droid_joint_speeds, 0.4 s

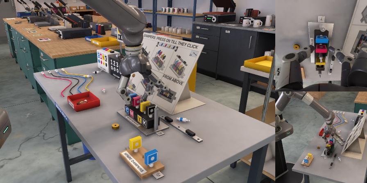R joints -33 30 -6 96 -13 60 -14, 572 281 963, 5 2 -100, 91 41 5, 45, tips 0 -35 176, 30 124 158, 0 33 178, -30 122 159. Torso joints 734. Camera 463 -561 1332, 12 92 -37, 99 -14 -2

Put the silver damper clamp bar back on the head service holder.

[0.00, -0.06, 0.00, -0.04, -0.05, 0.13, -0.04, 0.71, 0.000, 0.000, 0.000, 0.000, 0.000, 0.000, 0.000, -0.002, 0.003, 0.000, 0.000, 0.000, 0.000]
